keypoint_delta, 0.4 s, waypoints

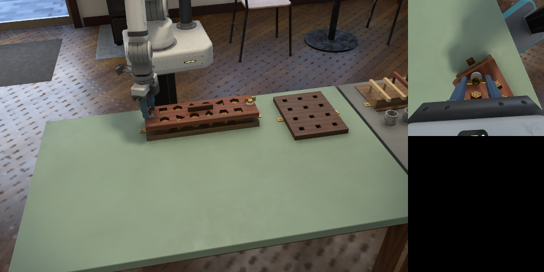R -223 777 1139, 0 100 0, 30 0 95, 41. Base. Camera 1642, -3 62 79, 100 4 0

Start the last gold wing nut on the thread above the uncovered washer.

R500497500487501518513501482 B500500500
